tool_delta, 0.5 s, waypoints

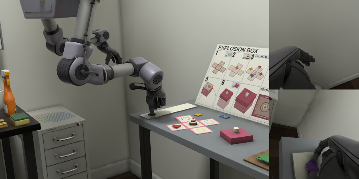R 52 471 1466, 0 100 0, 15 0 99, 12, tips 16 28 108, 23 67 110, 5 44 72, -11 40 64, -27 38 57. L -147 371 2131, 0 100 0, -73 0 -68, 96, tips 15 12 123, 26 -105 124, 5 -106 125, -16 -106 122, -40 -102 103. Base. Camera 478, -1 24 97, 100 5 0

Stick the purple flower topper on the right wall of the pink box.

R428480450500501458498t500501500i500498499m500500497r500501498l500501498 L500500500 B500500500
